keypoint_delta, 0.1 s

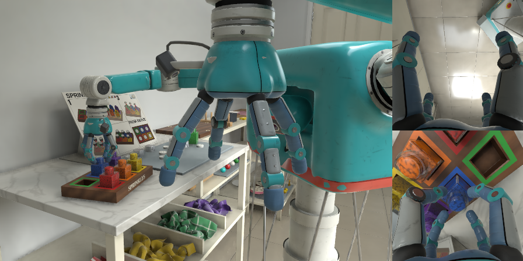R -292 252 884, 0 100 0, -97 0 26, 45, tips 0 -29 123, 28 0 122, 0 29 123, -30 0 123. L 44 96 297, 0 100 0, -27 0 96, 126, tips 0 73 123, 73 0 123, 0 -73 123, -73 0 123. Base. Camera 335, 0 18 98, 100 -1 0

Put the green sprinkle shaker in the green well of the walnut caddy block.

R507458508505500499496500502t500498500i502500500m500502500r499500500 L500500500500500500500500500 B500500500
